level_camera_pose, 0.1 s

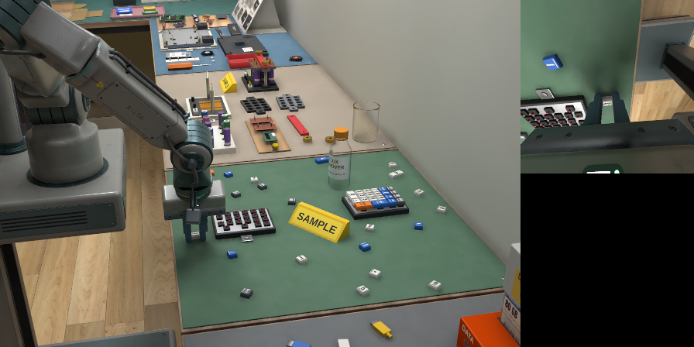R -136 638 1038, -6 95 29, -98 0 -17, 16. Base. Camera 652, -1 44 90, 100 2 0
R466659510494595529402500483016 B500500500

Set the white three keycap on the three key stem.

R466660509495595529402500483031
